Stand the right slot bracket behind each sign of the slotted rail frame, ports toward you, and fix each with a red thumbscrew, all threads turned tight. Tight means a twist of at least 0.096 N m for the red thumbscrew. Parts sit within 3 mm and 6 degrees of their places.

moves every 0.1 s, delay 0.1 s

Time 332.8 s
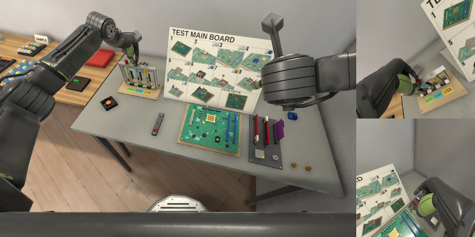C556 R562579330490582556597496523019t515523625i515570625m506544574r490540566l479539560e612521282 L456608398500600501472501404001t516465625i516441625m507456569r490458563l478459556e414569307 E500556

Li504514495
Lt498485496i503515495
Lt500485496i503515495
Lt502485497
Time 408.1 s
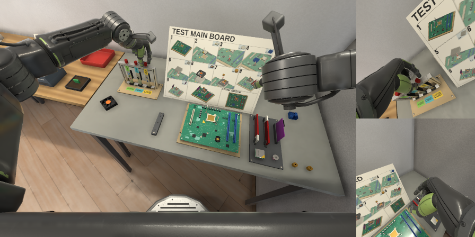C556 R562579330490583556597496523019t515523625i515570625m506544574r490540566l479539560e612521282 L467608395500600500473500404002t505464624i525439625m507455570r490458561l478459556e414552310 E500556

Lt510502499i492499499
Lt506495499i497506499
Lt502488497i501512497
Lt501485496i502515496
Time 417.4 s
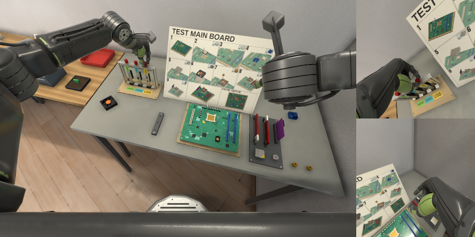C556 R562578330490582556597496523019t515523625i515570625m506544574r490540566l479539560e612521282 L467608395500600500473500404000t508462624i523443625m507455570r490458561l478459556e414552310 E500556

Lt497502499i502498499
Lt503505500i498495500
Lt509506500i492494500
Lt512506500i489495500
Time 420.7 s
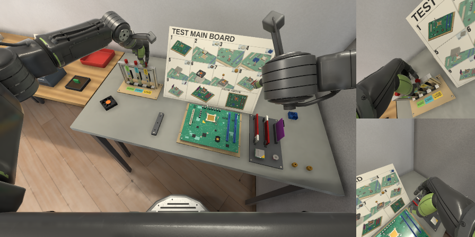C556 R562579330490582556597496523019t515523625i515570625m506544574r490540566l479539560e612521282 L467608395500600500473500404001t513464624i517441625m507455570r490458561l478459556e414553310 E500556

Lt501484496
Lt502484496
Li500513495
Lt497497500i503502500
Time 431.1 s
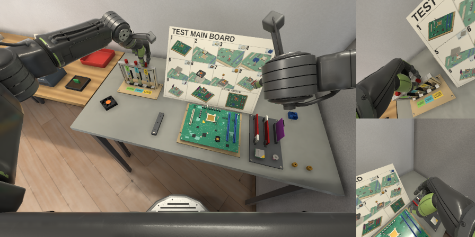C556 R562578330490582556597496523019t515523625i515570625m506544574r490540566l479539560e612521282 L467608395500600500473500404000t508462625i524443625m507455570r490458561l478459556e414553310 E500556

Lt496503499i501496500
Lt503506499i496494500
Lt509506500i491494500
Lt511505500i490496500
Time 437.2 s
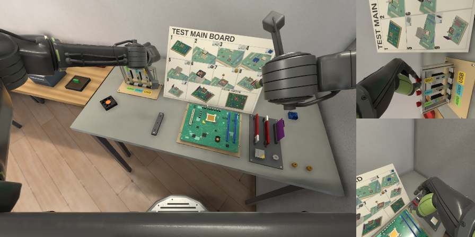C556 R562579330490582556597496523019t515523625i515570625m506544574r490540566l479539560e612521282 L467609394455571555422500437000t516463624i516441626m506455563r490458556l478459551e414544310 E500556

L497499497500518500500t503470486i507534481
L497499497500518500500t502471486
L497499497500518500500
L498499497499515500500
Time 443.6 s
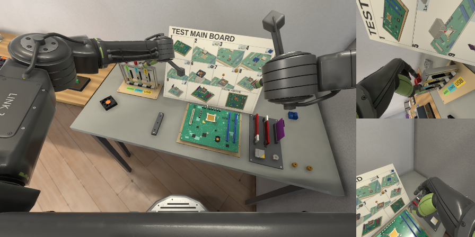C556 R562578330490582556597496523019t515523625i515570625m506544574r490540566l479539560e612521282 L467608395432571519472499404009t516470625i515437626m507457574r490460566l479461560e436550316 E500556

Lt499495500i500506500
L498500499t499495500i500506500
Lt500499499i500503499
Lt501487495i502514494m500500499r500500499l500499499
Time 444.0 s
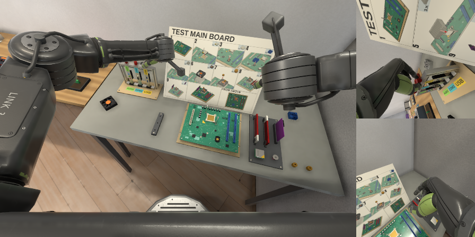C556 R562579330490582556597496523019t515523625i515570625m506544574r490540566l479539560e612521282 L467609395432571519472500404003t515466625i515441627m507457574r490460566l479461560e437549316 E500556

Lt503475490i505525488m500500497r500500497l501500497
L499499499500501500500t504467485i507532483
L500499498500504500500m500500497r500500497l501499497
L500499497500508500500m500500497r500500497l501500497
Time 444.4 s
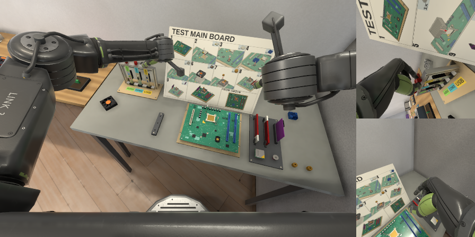C556 R562579330490583556597496523019t515523625i515570625m506544574r490540566l479539560e612521282 L467609395432571520471499404000t515464624i516443625m507456571r490460563l479461557e437549316 E500556

L499499497500513500500m500500497r500500497
L499499497500517500500m500500497r500500497l500500498
L499499496500519500500
L499499496500519500500m500500497r500499497l500500498
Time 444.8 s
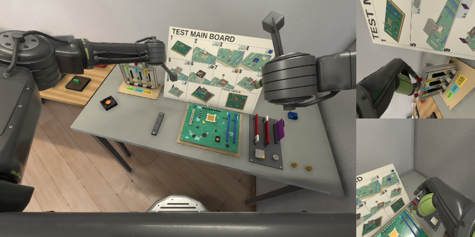C556 R562579330490582556597496523019t515523625i515570625m506544574r490540566l479539560e612521282 L467609395437570533453499412000t516464624i516443625m507456568r491460560l479461554e429548315 E500556

L499499497500519500500
L499499497500519500500t503471486i507532483m500500497l500499498e478495492
L499499497500519499500i507533482m500500497r499499499
L499499496500519499500
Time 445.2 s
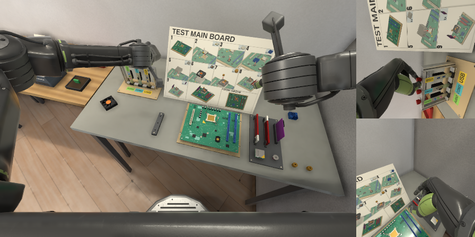C556 R562579330490582556597496523019t515523625i515570625m506544574r490540566l479539560e612521282 L467609395449570549430499428000t517463623i516442626m507456565r491459557l479460552e419546312 E500556

L499499496500519500500
L499499496499519500500t501472486i507533482m500499499r500499499l500499499
L499499496499519500500
L499499496499519500500
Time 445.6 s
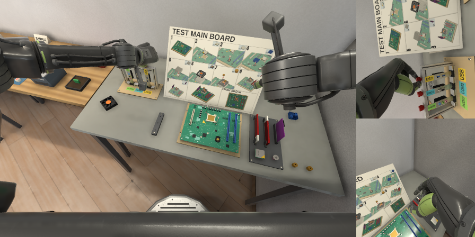C556 R562579329490583556597496523019t515523625i515570625m506544574r490540566l479539560e612521282 L466609394466571562412499453000t518462623i516441626m507455563r490458556l478459551e409544307 E500556

L499499496500516500500t500473487r500499499
L500499496500512499500
Li507534481
hold
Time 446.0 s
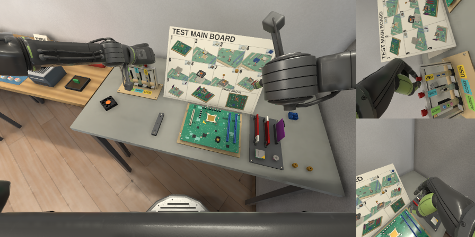C556 R562579329490583556597496523019t515523625i515570625m506544574r490540566l479539560e612521281 L466609394478570568405500469000t516461623i516442626m507455562r490457556l478459551e407541305 E500556

hold
hold
hold
L500498498500500500500
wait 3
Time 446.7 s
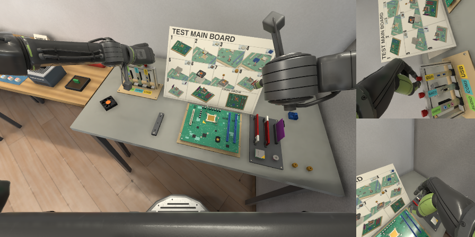C556 R562579329490583556597496523019t515523625i515570625m506544574r490540566l479539560e612521281 L466609395478570568405500469000t515460622i516443625m507455562r490457556l478459551e407540306 E500556

Lt507478489i506528485
L498499493t508483492i505527485
hold
Li506528484
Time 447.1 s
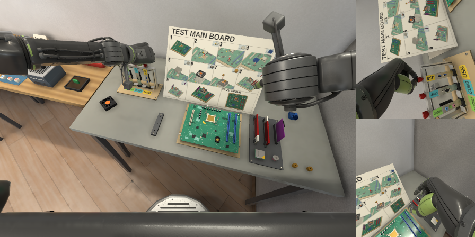C556 R562579329490583556597496523019t515523625i515570625m506544574r490540566l479539560e612521281 L466608395478570568405500469000t510450618i517447624m507455562r490457556l478459551e407540305 E500556

Lt507491494i505523488m500500502r500500501l500500501
Lt506506501i502507497m500500504r500501504l501502503
Lt504521504i500490501m499500507r500502508l501502505
Lt503523505i500486502m499501506r500502505l501502507
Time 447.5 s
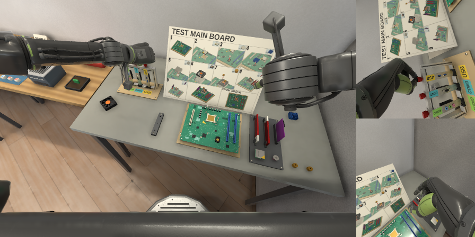C556 R562579329490583556597496523019t515523625i515570625m506544574r490540566l479539560e612521281 L466608395479570568405500470000t510452618i517445625m507455565r490458558l478460553e407540305 E500556

Lt504523505i498486502m500501505
Lt505514503i499492501r500500502
Lt502503501i499498500m500500502r500500502l500500502
Lt501498500m500500502
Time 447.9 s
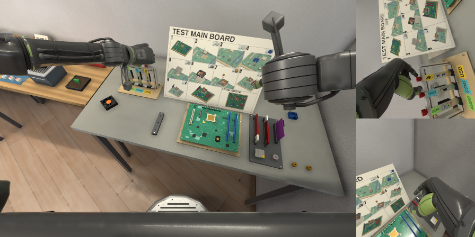C556 R562579330490582556597496523019t515523625i515570625m506544574r490540566l479539560e612521282 L466609395478571567405500469018t515477624i516431627m507456571r490459564l479461559e408540306 E500556

Li499501500m500500502r500500502
Lt500497500m500500502
Lr500500502
hold
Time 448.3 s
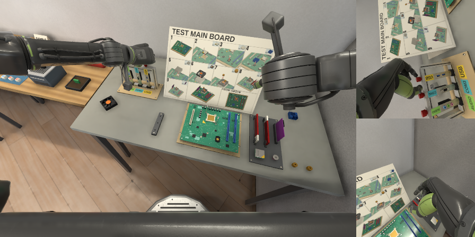C556 R562579330490583556597496523019t515523625i515570625m506544574r490540566l479539560e612521282 L466609395478571567405500469014t515473624i515431627m507456574r490459565l479461560e407540306 E500556

hold
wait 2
L501499499
hold
hold
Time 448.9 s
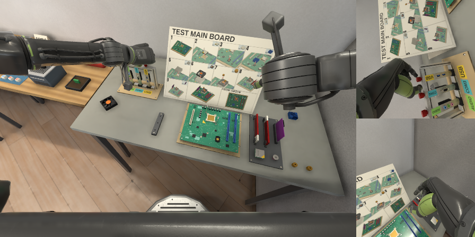C556 R562579330490582556597496523019t515523625i515570625m506544574r490540566l479539560e612521282 L466609395478571567405500469014t515472624i515432627m506456574r490460566l479461560e408540306 E500556

hold
L500497497
L501494496
L500485495
L499477493t500505500i500495500
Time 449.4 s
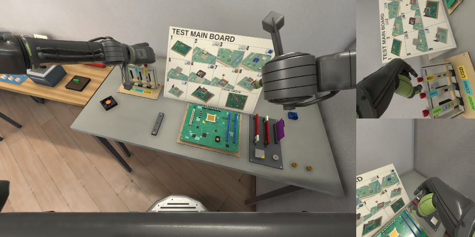C556 R562579330490583556597496523019t515523625i515570625m506544574r490540566l479539560e612521282 L467607394478571567405500469014t515472624i515432627m506456574r490460566l479461560e407540306 E500556

L497470482t500517500i500483500
L496468469t500528501i500473500
L494474458t500523500
L494482453e474489476
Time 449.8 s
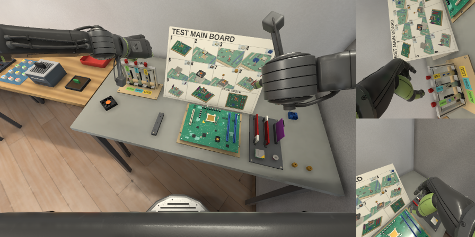C556 R562579330490582556597496523019t515523625i515570625m506544574r490540566l479539560e612521282 L465594382478570568405500469050t515496625i515406627m506456574r490460566l479461560e398531298 E500556

L494490451i500498499e475495476
L494495451e476501477
L495498458i500501499e481504481
L497498467e486503485
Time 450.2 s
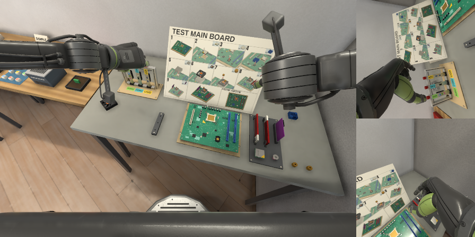C556 R562579330490582556597496523019t515523625i515570625m506544574r490540566l479539560e612521282 L462591363478570568405500469055t515501624i515405626m506456574r490460566l479461560e388531289 E500556

L498500479e492503491
L499499489e497500496
L500499495e499500499
Le500501500
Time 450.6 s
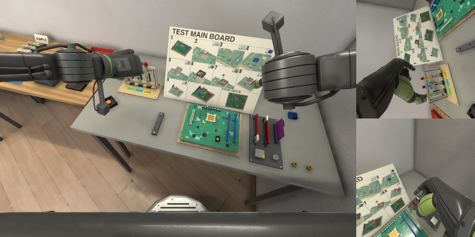C556 R562579330490582556597496523019t515523625i515570625m506544574r490540566l479539560e612521282 L462591357478570568405500469055t515501624i515405626m506456574r490460566l479461560e385531286 E500556

L500500499
hold
hold
hold
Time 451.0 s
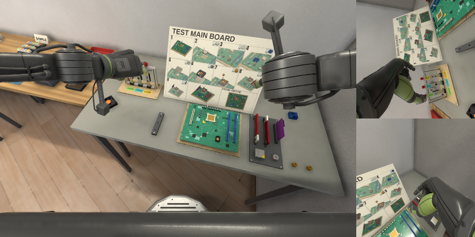C556 R562578330490582556597496523019t515523625i515570625m506544574r490540566l479539560e612521282 L462591357478571567405500469055t515501624i515405626m506456574r490460566l479461560e385531286 E500556

hold
hold
hold
hold
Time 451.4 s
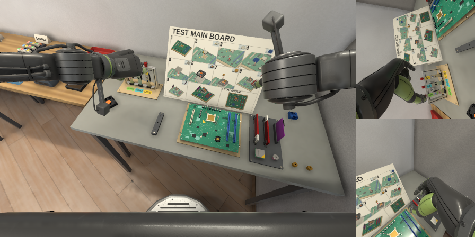C556 R562578330490582556597496523019t515523625i515570625m506544574r490540566l479539560e612521282 L462591357478571567405500469055t515501624i515405626m506456574r490460566l479461560e385531286 E500556

hold
hold
hold
hold
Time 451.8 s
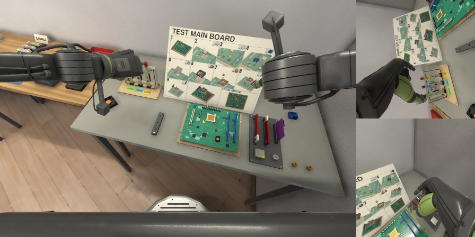C556 R562578330490582556597496523019t515523625i515570625m506544574r490540566l479539560e612521282 L462591357478571567405500469055t515501624i515405626m506456574r490460566l479461560e385531286 E500556

done
